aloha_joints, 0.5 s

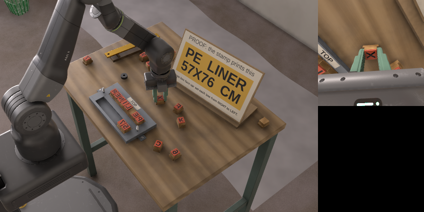R joints 1 44 96 0 41 -65, 516 -69 24, 0 0 -100, 90 -43 -1, 26. Torso joints 429. Base. Camera -72 -870 1114, 39 53 -75, 81 -59 0
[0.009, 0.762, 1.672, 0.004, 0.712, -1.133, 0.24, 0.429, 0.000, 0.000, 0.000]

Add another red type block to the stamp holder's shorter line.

[0.006, 0.647, 1.695, 0.003, 0.795, -0.944, 0.12, 0.429, 0.000, 0.000, 0.000]
